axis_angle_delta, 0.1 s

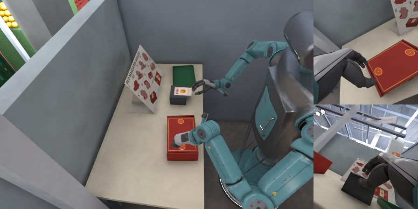R 464 -276 79, 80 43 -42, 47 0 88, 23, tips 16 30 124, 21 68 125, 5 67 125. L 511 168 166, -11 -27 -96, -98 -11 14, 50, tips 15 -14 124, 21 -79 125, 4 -79 126. Base. Camera 497 624 952, 17 -65 -74, -98 -15 -10

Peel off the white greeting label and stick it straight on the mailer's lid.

right position: 2.0 0.0 -0.2; rotation: -0.44 0.54 -0.72 0.2; gripper: 2.2; thumb: 0.0 0.2 0.0; index: 0.0 -0.1 0.0; middle: 0.0 -0.1 0.0
left position: 0.0 0.0 0.0; gripper: 5.0; thumb: 0.0 -0.1 0.0; middle: 0.0 0.0 0.0
base: 0.0 0.0 0.0
